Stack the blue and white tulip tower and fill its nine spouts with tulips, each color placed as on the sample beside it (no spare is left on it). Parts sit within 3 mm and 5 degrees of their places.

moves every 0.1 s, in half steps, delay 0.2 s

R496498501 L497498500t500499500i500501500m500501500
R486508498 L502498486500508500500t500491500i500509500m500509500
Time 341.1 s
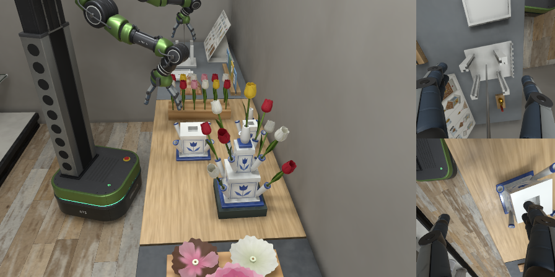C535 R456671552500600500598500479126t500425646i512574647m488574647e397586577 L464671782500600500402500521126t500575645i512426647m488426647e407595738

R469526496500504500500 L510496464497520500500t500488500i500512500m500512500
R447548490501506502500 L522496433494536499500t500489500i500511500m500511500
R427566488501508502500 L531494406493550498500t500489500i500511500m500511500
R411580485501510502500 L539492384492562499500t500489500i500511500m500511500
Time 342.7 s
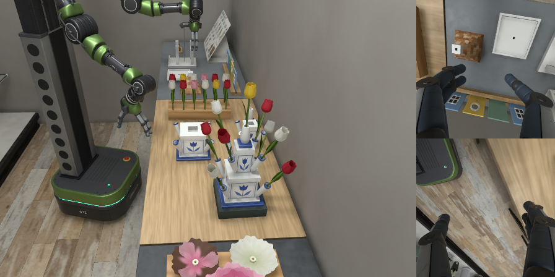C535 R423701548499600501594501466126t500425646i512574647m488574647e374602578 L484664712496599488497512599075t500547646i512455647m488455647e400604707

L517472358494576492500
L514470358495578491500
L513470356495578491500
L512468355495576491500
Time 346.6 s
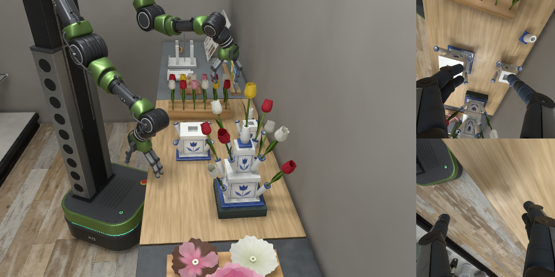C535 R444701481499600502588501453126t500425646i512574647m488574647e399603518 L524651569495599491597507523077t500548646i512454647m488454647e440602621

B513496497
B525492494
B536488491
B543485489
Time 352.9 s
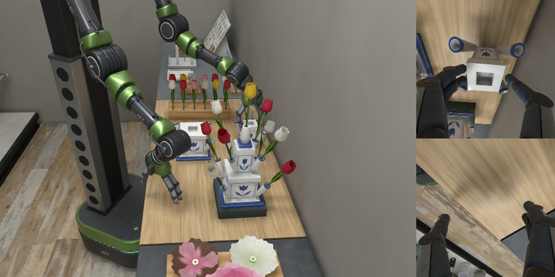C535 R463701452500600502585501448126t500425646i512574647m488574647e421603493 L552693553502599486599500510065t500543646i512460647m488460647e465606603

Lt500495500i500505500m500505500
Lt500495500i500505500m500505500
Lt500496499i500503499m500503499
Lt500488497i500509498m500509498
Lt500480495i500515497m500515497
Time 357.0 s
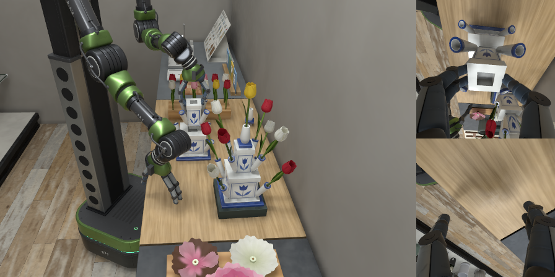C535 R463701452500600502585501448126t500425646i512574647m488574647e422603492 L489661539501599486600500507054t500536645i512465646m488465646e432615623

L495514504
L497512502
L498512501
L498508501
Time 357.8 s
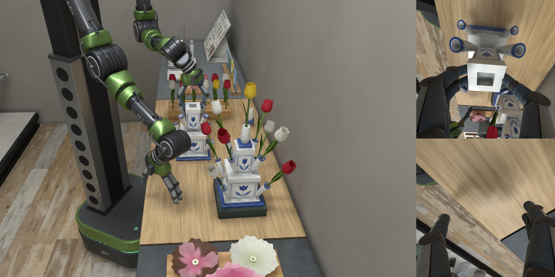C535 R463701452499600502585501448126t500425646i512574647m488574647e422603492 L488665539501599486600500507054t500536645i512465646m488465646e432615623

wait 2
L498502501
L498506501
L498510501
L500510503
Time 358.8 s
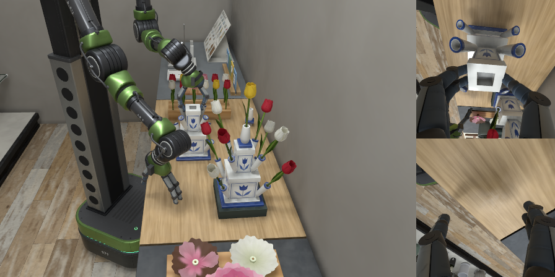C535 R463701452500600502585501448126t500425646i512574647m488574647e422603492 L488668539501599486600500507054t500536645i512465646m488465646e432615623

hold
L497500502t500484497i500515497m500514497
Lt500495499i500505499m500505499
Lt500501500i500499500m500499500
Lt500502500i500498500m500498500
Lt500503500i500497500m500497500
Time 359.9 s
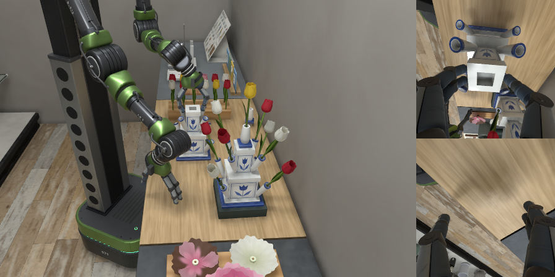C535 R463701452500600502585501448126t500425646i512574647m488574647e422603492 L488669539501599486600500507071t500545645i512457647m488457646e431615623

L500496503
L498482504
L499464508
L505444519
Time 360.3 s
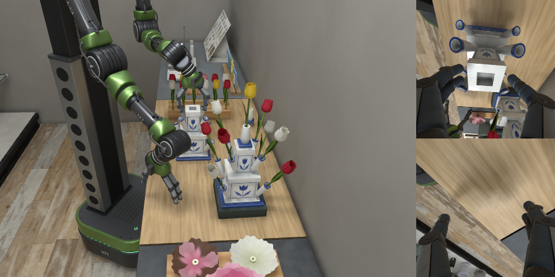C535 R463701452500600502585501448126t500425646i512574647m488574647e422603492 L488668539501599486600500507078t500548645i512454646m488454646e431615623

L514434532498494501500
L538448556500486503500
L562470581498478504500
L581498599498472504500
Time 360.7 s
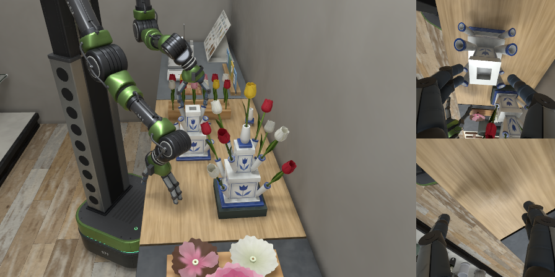C535 R463701452500600502585501448126t500425646i512574647m488574647e422603492 L490660542501599485600500509078t500548645i512453646m488454646e431615625

L589516606498468504500
L592530606498468501500
L592538603500468500500
L592546601500470500500
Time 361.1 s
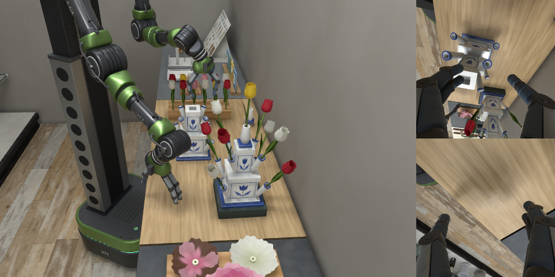C535 R463701452500600502585501448126t500425646i512574647m488574647e422603492 L502659557500599484597503524078t500548645i512453646m488454646e429615627

L593550598500470500500
L595554594500472500500
L597556590503472500500
L603558585504470502500
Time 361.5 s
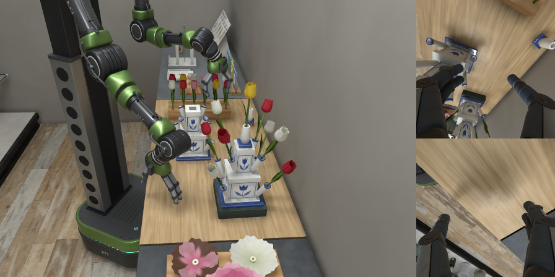C535 R463701452500600502585501448126t500425646i512574647m488574647e422603492 L518667573502599484592504540078t500548645i512453646m488454646e431615625

L605558581505470504500
L610556574509468505500
L614552566512468506500
L614548556518468507500
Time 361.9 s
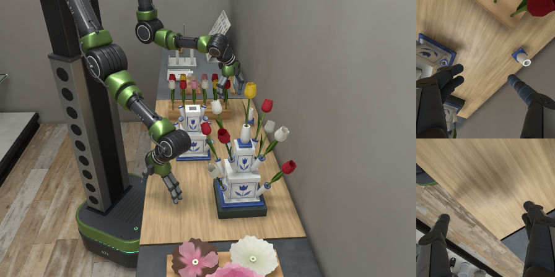C535 R463701452500600501585501448126t500425646i512574647m488574647e422603492 L534676586503599486584505554078t500548645i512453646m488454646e441615620

L608548546519470505500
L586552533518478504500
R498498501 L557552519514486502500
L529540511
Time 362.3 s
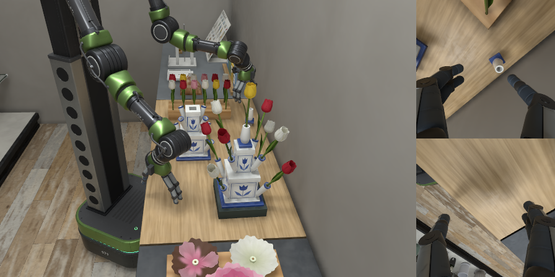C535 R463701452499600501585501448126t500425646i512574647m488574647e422603493 L553685595500600495573503568078t500548645i512453646m488454646e462609614

hold
hold
hold
hold
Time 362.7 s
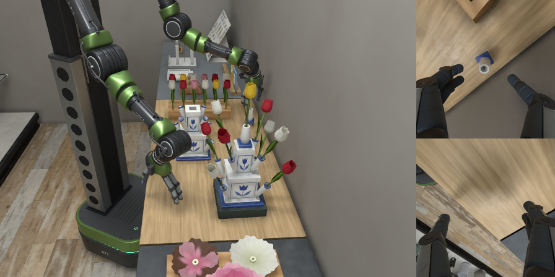C535 R463701452499600501585501448126t500425646i512574647m488574647e421603493 L558691597499600500570501571078t500548645i512453646m488454646e468607612

hold
hold
L497516500502504499500t500490500i500509500m500509500
L494536499500510497500t500487500i500512500m500512500
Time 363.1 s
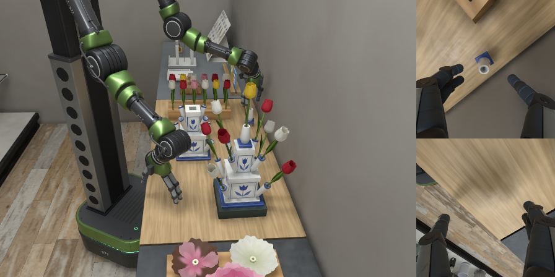C535 R463701452500600501585501448126t500425646i512574647m488574647e422603492 L558691597500600500570500571078t500548645i512453646m488454646e468607612

L492554499t500487500i500512500m500512500
L493562500499508498500t500497500i500502500m500502500
L496562501t500491499i500507499m500507499
L498558501500504500500t500499500i500501500m500501500
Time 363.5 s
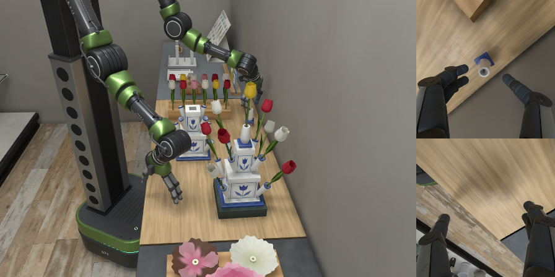C535 R463701452500600501585501448126t500425646i512574647m488574647e422603493 L558697597501600500573499568054t500536645i512465646m488465646e470606611

L498538501t500491499i500508499m500508499
Lt500500501i500502501m500502501
Lt500495500i500504500m500504500
Lt500502501i500499501m500499501
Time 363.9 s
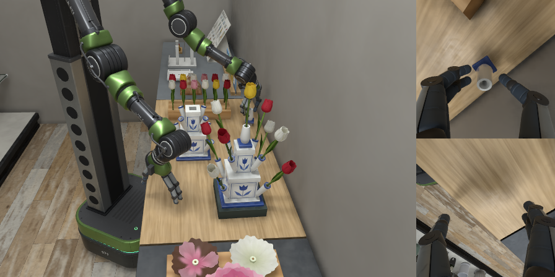C535 R463701452499600501585501448126t500425646i512574647m488574647e422603493 L558706597500600500574500567044t500530644i512469646m488469646e476603609

Li500499500
L498498501m500499500
hold
Lt500501500
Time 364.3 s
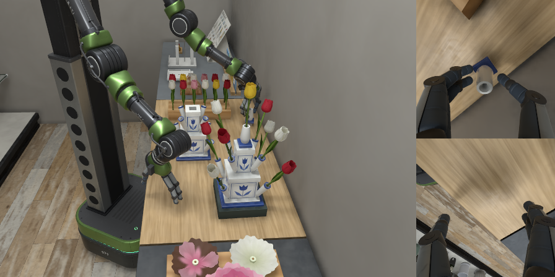C535 R463701452500600501585501448126t500425646i512574647m488574647e422603493 L557706597501600500574499567044t500531645i512469647m488469647e476603609

hold
hold
hold
hold
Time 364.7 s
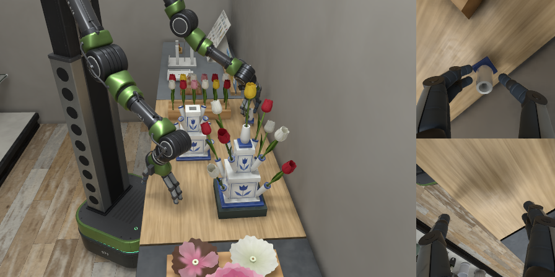C535 R463701452500600501585501448126t500425646i512574647m488574647e422603493 L558706597501600500574499567046t500532645i512469646m488469646e476603609

L496498501
hold
L496498501
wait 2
Lt500496500i500504500m500504500
Lt500495500i500505500m500505500
Lt500495500
Lt500495500i500505500m500505500
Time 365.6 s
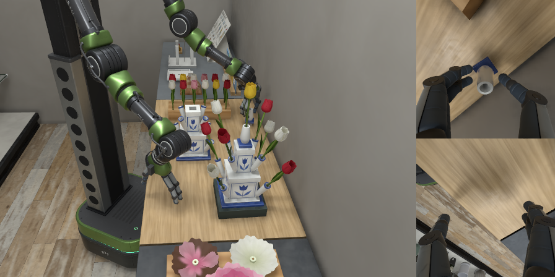C535 R463701452499600501585501448126t500425646i512574647m488574647e422603493 L557706597501600500574499567042t500530645i512471646m488471646e475603609

Lt500495500i500505500m500505500
Lt500495500i500505500m500505500
Lt500495500i500505500m500505500
Lt500495500i500505500m500505500
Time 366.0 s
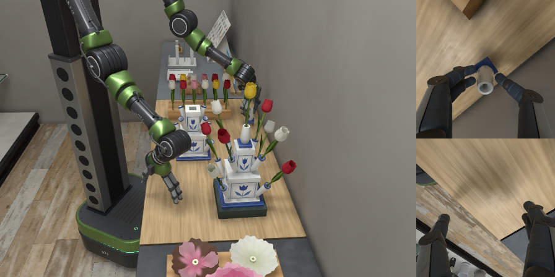C535 R463701452499600501585501448126t500425646i512574647m488574647e422603493 L557706597501600500574499567030t500524645i512476646m488477646e475603609

Lt500499500i500505500m500505500
Lt500501500i500505500m500499500
Li500505500m500499500
Lt500499500i500500499m500501500
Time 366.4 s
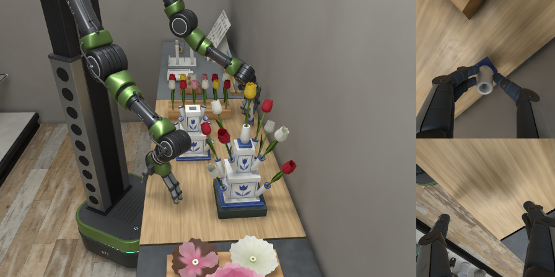C535 R463701452499600501585501448126t500425646i512574647m488574647e422603493 L557706597501600500574499567023t500522646i512482647m488480647e475603609

Lt500494498i500502499m500505499
Lt500492497i500503498m500506498
L498494501i500504499m500506498
L498480501t500492498i500505499m500507498
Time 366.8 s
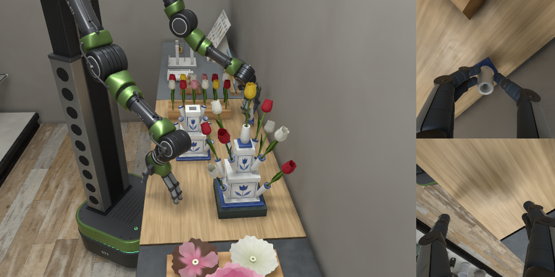C535 R463701452499600501585501448126t500425646i512574647m488574647e422603493 L557706597501600500574499567022t500521645i512483646m488480647e475603609

L496464501t500491497i500506498m500508497
L488444497500508500500
L474428492498516501500m500509497
L457420483498528501500t500490497i500507498m500510497
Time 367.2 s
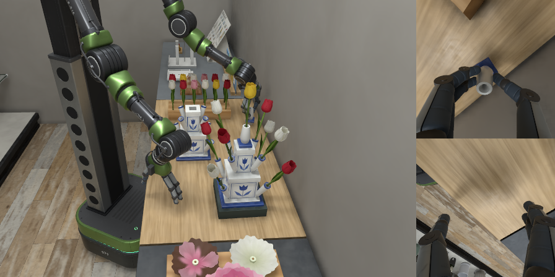C535 R463701452499600501585501448126t500425646i512574647m488574647e422603493 L557703597501600500574499567021t500520645i512484646m488481647e471605610

L442418477498538501500t500489496i500508497
L431422470499544498500t500488496i500509497m500511496
L425424464499548498500
L420424455499548498500
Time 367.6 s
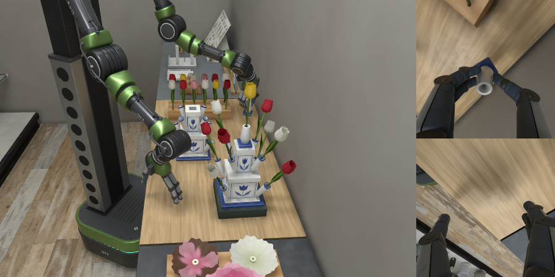C535 R463701452499600502585501448126t500425646i512574647m488574647e422603493 L551691594500600500584500555020t500520645i512484646m488481647e456612615

L414422447500548500500
L411420440500546500500
L410418435500546500500
L410418433500546500500
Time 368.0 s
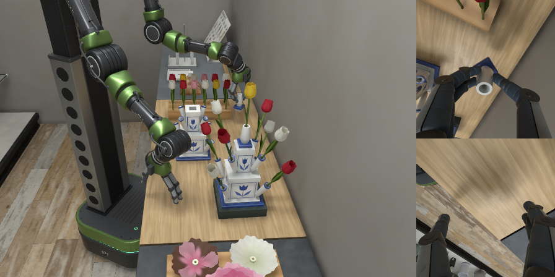C535 R463701452499600501585501448126t500425646i512574647m488574647e422603492 L538679586501600499595499530020t500519645i512484646m488481646e441615619

L412418429500544500500
L414420425500544500500
L418420422500544500500
L418424419500546500500
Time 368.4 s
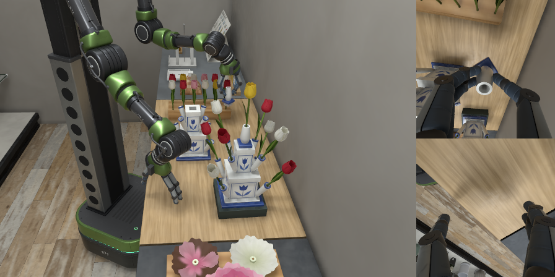C535 R463701452499600502585501448126t500425646i512574647m488574647e422603492 L524666575501600500600499506020t500519645i512484646m488481646e433615623

L418426417500546500500
L416432413500546503500
L416436411500546503500
L415444409500548503500
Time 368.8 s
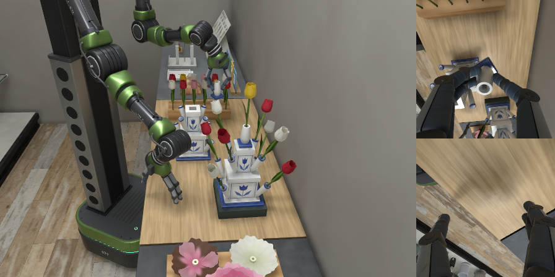C535 R463701452499600502585501448126t500425646i512574647m488574647e422603492 L510654562502600500598498480020t500519645i512484646m488481646e431615625

L415454412498548501500
L419474418498544501500
L429492431498538501500
L447514450500526503500
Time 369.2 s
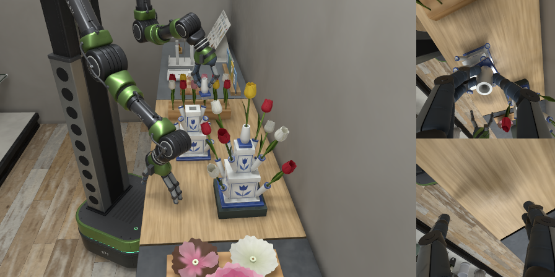C535 R463701452499600502585501448126t500425646i512574647m488574647e422603492 L497645547501600500589499455020t500519645i512484646m488481646e432615622

L467526470500516503500
L483524488498508501500
hold
L496506501
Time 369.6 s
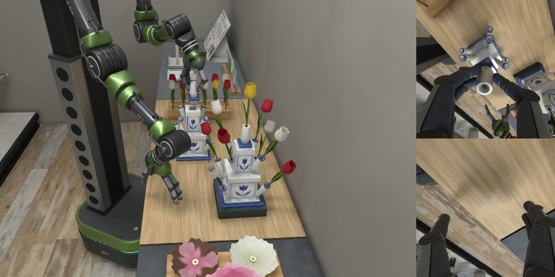C535 R463701452500600502585501448126t500425646i512574647m488574647e422603492 L489647539500600500582500442020t500519645i512484646m488481646e433615622

hold
hold
hold
hold
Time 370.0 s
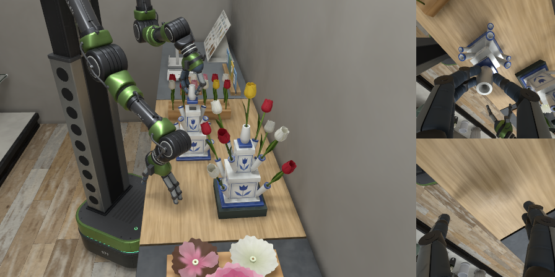C535 R463701452500600502585501448126t500425646i512574647m488574647e422603492 L488649539500600499581499442020t500519645i512484646m488481646e432615622

L500498503
hold
L502498503
hold
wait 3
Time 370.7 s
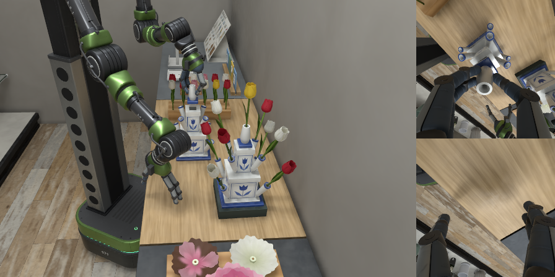C535 R463701452500600502585501448126t500425646i512574647m488574647e422603492 L489649539500600499581499442020t500519645i512484646m488481646e432615622

L500504503501498502500
L500508503504496502500
L501514504
L500514503504496502500
L500516503t500489497m500512496
L500512503501498502500
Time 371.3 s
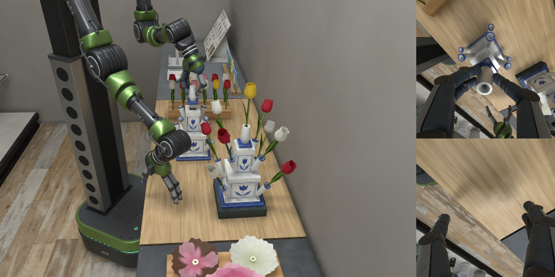C535 R463701452500600502585501448126t500425646i512574647m488574647e422603492 L489650539499600501582501443020t500519645i512484646m488481646e433615621

L500512503
L500510503
hold
hold
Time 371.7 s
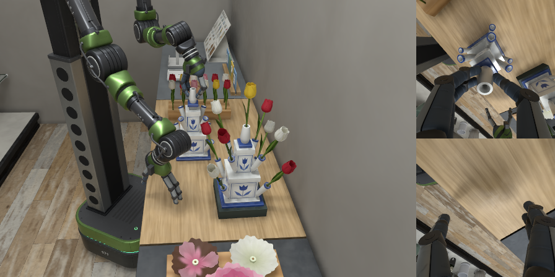C535 R463701452500600502585501448126t500425646i512574647m488574647e422603492 L489653539499600502583502444020t500520645i512484646m488481646e433615621

hold
hold
L497502502
L498508504
L498512504
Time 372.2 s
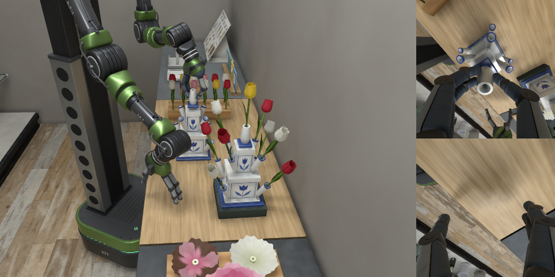C535 R463701452500600502585501448126t500425646i512574647m488574647e422603492 L489653539498600502583502444020t500520645i512484646m488481646e433615621

L500512503
L500510503
L498510501
hold
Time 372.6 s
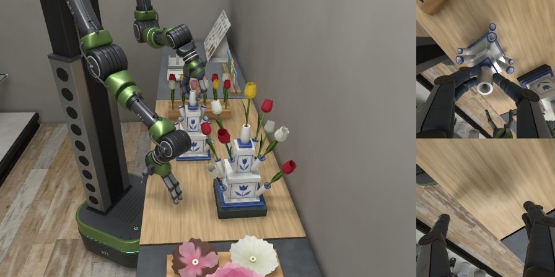C535 R463701452500600502585501448126t500425646i512574647m488574647e422603492 L489655539498600502583502444020t500520645i512484646m488481646e433615622

hold
hold
Lt500492497i500507497m500509497
Lt500497499i500502499m500503499
Lt500501500i500499500m500499500
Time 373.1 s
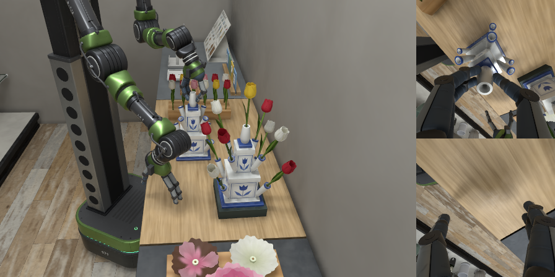C535 R463701452500600502585501448126t500425646i512574647m488574647e422603492 L489656539499600502583502444020t500520645i512484646m488481646e433615622

Lt500502500i500498500m500498500
Lt500503500i500497500m500497500
Lt500504500i500496500m500496500
Lt500510500i500488500m500490500
Lm500492500
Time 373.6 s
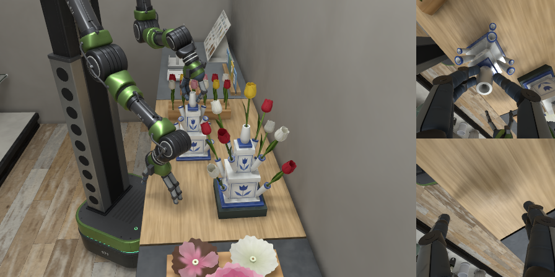C535 R463701452500600502585501448126t500425646i512574647m488574647e422603492 L489656539499600502583502444026t500523645i512481646m488478647e433615622

hold
Li500496500
L500496503
L500482503
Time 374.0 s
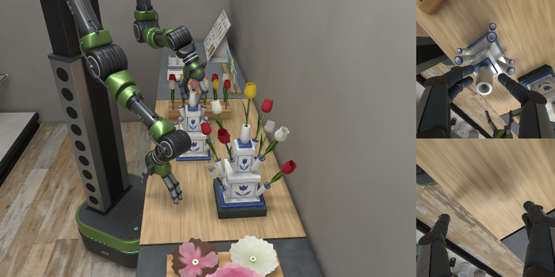C535 R463701452500600502585501448126t500425646i512574647m488574647e422603492 L489656539499600502583502444044t500532645i512471646m488470647e433615622

L500464503
L498444501
L501430504500498500500
L509428518500486500500
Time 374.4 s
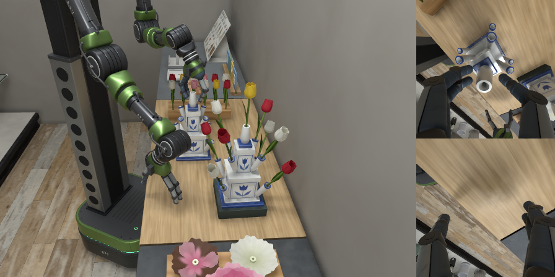C535 R463701452500600502585501448126t500425646i512574647m488574647e422603492 L489653539499600502583502444046t500532645i512469646m488469647e433615621

L522438539501472502500
L537464565503452500500
L547492585503438500500
L556512599504428499500
